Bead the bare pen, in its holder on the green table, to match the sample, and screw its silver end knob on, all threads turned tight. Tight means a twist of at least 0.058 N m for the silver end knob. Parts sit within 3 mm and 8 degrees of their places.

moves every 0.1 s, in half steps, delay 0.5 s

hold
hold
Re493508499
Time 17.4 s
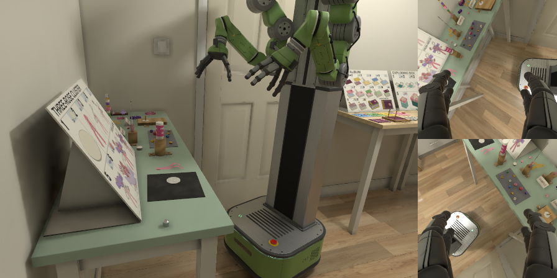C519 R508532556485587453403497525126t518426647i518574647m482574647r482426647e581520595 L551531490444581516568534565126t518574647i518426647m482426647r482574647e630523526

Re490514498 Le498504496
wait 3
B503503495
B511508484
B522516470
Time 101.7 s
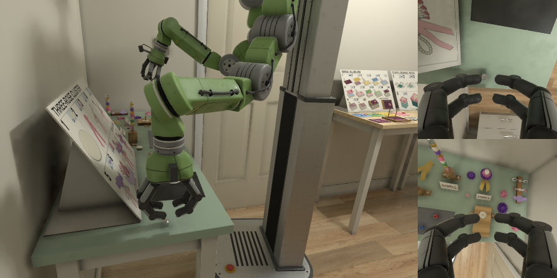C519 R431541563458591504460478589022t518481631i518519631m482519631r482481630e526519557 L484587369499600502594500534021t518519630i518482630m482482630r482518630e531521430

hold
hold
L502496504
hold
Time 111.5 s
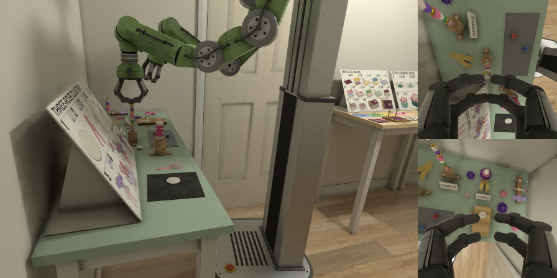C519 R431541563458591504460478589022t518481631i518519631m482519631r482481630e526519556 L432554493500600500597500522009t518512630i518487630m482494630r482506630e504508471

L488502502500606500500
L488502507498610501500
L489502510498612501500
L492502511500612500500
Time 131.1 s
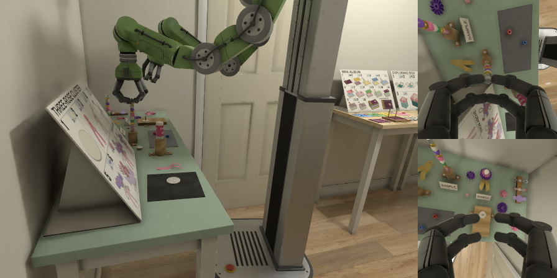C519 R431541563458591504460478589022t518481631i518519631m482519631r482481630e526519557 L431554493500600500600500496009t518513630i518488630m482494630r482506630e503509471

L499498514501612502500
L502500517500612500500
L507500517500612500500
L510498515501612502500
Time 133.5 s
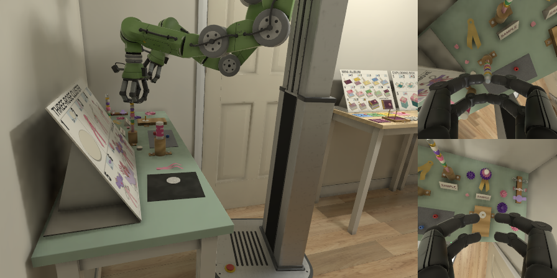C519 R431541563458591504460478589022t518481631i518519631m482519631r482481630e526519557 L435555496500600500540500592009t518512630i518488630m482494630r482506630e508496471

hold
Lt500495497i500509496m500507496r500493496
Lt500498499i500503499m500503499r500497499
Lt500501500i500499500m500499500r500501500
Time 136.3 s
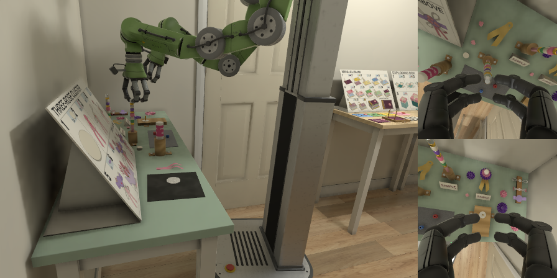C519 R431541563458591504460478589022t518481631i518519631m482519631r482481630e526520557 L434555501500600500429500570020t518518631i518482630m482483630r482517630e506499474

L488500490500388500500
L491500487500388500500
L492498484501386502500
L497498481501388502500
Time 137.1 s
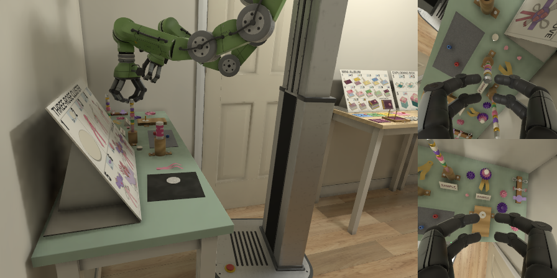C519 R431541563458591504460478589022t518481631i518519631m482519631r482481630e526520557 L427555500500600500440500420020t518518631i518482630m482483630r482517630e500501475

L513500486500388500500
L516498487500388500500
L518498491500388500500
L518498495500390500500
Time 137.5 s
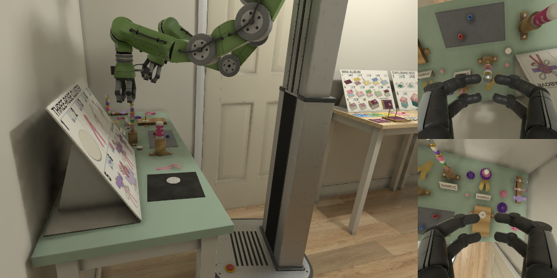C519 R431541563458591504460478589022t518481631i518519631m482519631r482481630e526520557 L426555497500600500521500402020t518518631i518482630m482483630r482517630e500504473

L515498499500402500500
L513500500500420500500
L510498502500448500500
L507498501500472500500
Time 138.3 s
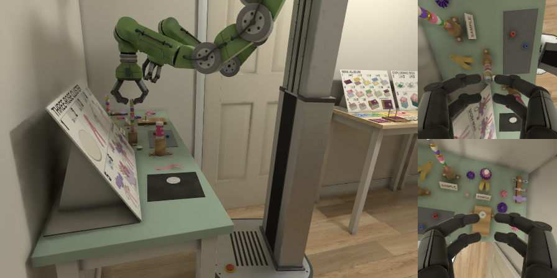C519 R431541563458591504460478589022t518481631i518519631m482519631r482481630e526520557 L431555493500600499598500522020t518518631i518482630m482483630r482517630e504509471

hold
hold
Lt500495500i500505500m500505500r500495500
hold
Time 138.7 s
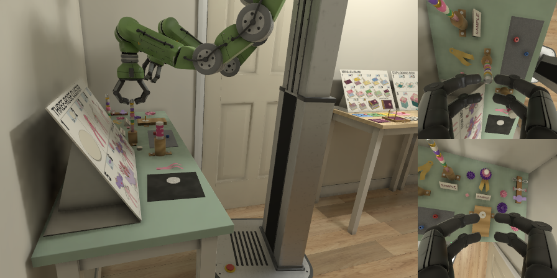C519 R431541563458591504460478589022t518481631i518519631m482519631r482481630e526520557 L432555493500600499594500534020t518518631i518482630m482483630r482517630e504510471

Lt500495500i500505500
Lt500496500i500505500m500505500r500495500
Lt500502500i500499500m500505500r500495500
Li500500499m500505500
Lm500505500r500495500
Lm500505500r500495500
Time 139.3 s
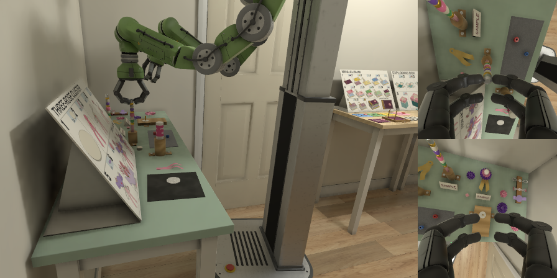C519 R431541563458591504460478589022t518481631i518519631m482519631r482481630e526520557 L432555493500600499594500534012t518514631i518486631m482487630r482514630e504510472

Lt500497499i500502499m500501499r500499499
Lt500494497i500507497m500505496r500495496
Lt500491496i500511495m500509494r500491494
Lm500509494
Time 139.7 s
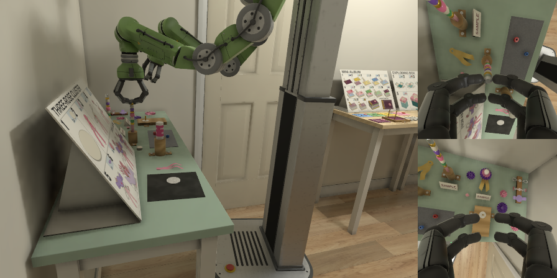C519 R431541563458591504460478589022t518481631i518519631m482519631r482481630e526520557 L432555493500600499594500534013t518515631i518486631m482492630r482509630e504510472

L501498497500508500500i500511495m500509495r500491495
L499498498500524500500
L495498498500552500500
L490498498502582499500
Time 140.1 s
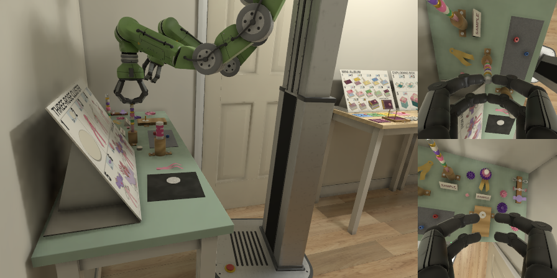C519 R431541563458591504460478589022t518481631i518519631m482519631r482481630e526520557 L432555493500600499594500534010t518513630i518487630m482494629r482506629e504510471

L487498500502600499500
L486498503500608500500
L488498507500612500500
L489498510502612499500
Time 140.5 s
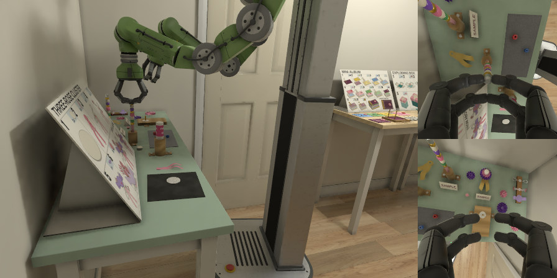C519 R431541563458591504460478589022t518481631i518519631m482519631r482481630e526520557 L432555493500600499598500521009t518513630i518488630m482494629r482506629e504510472

L492498511502612499500
L496498514500612500500
L499498514501612502500
L502498517500612500500
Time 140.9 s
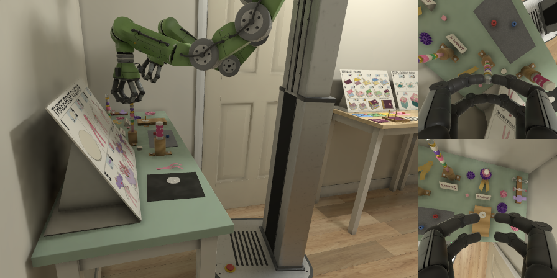C519 R431541563458591504460478589022t518481631i518519631m482519631r482481630e526520557 L428555494501600499585499448009t518513630i518488630m482494629r482506629e501507472

L506498515500612500500
L510498515500612500500
L512498514500612500500
L515498510502612499500
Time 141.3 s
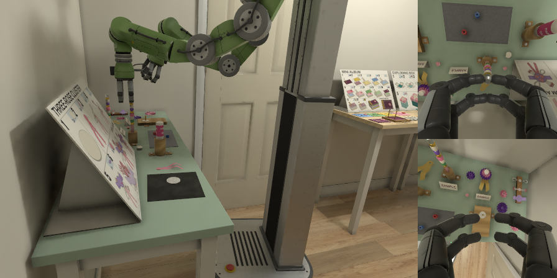C519 R431541563458591504460478589022t518481631i518519631m482519631r482481630e526520557 L426555497501600499517499401009t518513630i518488630m482494629r482506629e499503474

L517498507502612499500
L520498503500612500500
L521498500500612500500
L519498497500612500500
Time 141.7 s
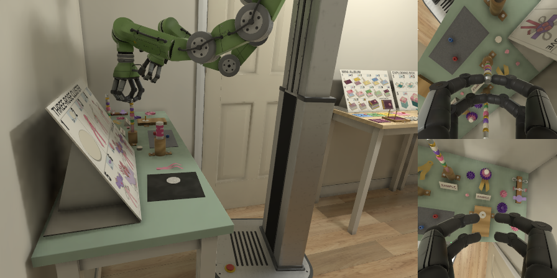C519 R431541563458591504460478589022t518481631i518519631m482519631r482481630e526520557 L427555501500600499437499422009t518513630i518488630m482494629r482506629e499502475

L518498495500612500500
L518498491500612500500
L516498487500612500500
L512498485500614500500
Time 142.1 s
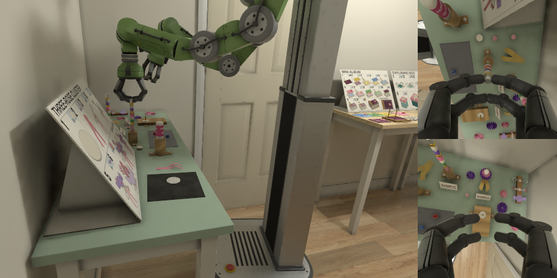C519 R431541563458591504460478589022t518481631i518519631m482519631r482481630e526520557 L430555502500600499400500496009t518513630i518488630m482494629r482506629e502501475

L509498484500612500500
L506498481500612500500
L501498481500612500500
L500498482500612500500
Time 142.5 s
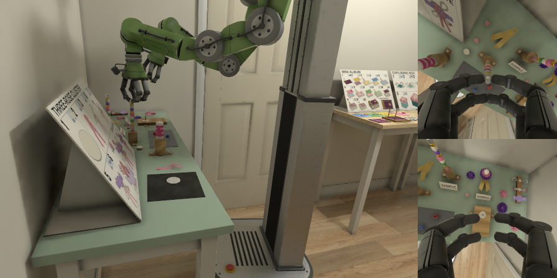C519 R431541563458591504460478589022t518481631i518519631m482519631r482481630e526520557 L434555501500600499431500572009t518513630i518488630m482494629r482506629e506500474

L496498484500604500500
L495498487500592500500
L495498491500568500500
L497498495500540500500
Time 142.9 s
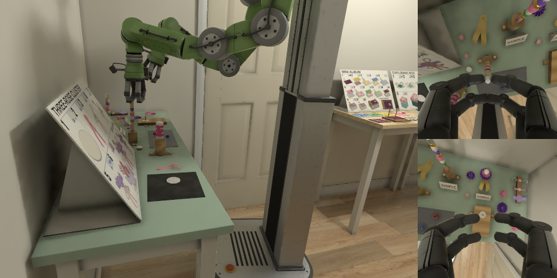C519 R431541563458591504460478589022t518481631i518519631m482519631r482481630e526520557 L435555497500600500509500600009t518513630i518488630m482494629r482506629e508499472

L501498497500518500500
hold
L502498499
hold
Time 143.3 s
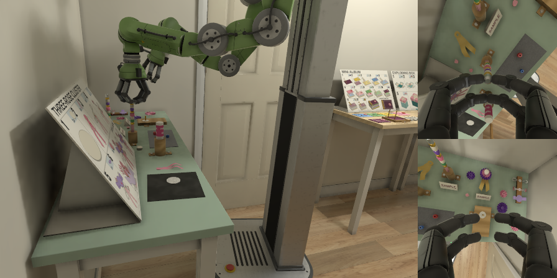C519 R431541563458591504460478589022t518481631i518519631m482519631r482481630e526520557 L434555494500600500573500568009t518513630i518488630m482494629r482506629e508496471

hold
hold
Lt500497499i500506497m500505498r500495498
Lt500500499i500501500m500501500r500499500
L504500498t500501500i500499500m500499500r500501500
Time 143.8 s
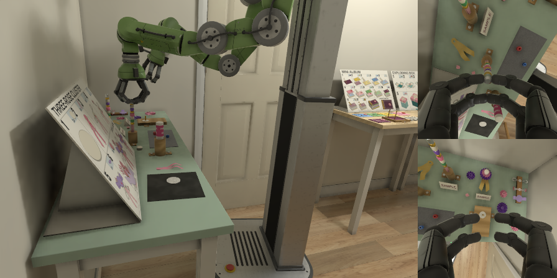C519 R431541563458591504460478589022t518481631i518519631m482519631r482481630e526520557 L433555494500600500581500558009t518513630i518488630m482494629r482506629e507495471

Lt500501500i500498500m500498500r500502500
Lt500502499i500498499m500498499r500502499
Lt500503500i500497500m500497500r500503500
Lt500506500i500494500m500491500r500509500
Lt500503501i500496501m500491501
Lt500501500i500499500r500507501
Lt500499500
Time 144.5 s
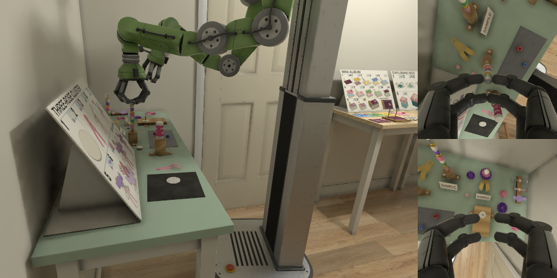C519 R431541563458591504460478589022t518481631i518519631m482519631r482481630e526520557 L433555494500600500581500558012t518514631i518486631m482493630r482507630e507495471

L503498501500492500500
L505496502500476500500t500499500m500499500
L507496505500450500500
L509498509500422500500
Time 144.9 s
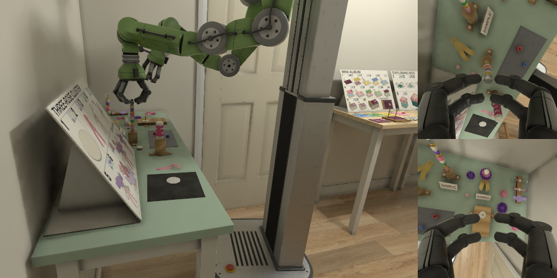C519 R431541563458591504460478589022t518481631i518519631m482519631r482481630e526520557 L433555494500600500581500558022t518519631i518482631m482486630r482514630e507495471

L509500513500402500500
L507500514498394501500
L504498516498390501500
L501498515500390500500
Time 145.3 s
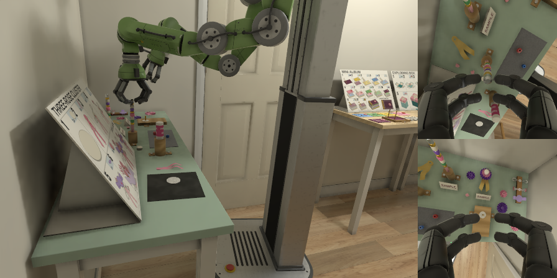C519 R431541563458591504460478589022t518481631i518519631m482519631r482481630e526520557 L434555494500600500576500565020t518518631i518482631m482483631r482517631e507495471

L499498514500390500500
L493498513500390500500
L490500512500390500500
L489500510500390500500
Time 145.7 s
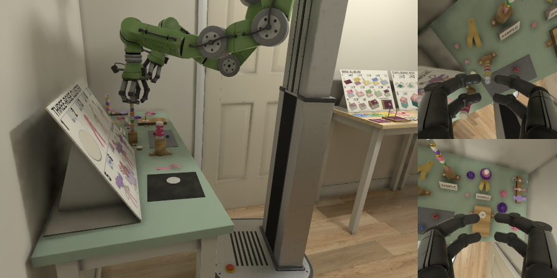C519 R431541563458591504460478589022t518481631i518519631m482519631r482481630e526520557 L435555497500600500518500598019t518518631i518482631m482482631r482517631e508498472

L488498507500388500500
L488498502500390500500
L486498499500390500500
L486498496500390500500
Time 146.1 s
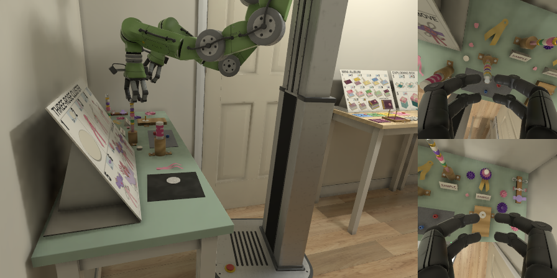C519 R431541563458591504460478589022t518481631i518519631m482519631r482481630e526520557 L434555500501600500439501579019t518518631i518482631m482482631r482517631e506500474

L486498491499390503500
L487498489498390501500
L491498487500390500500
L494498485501390502500
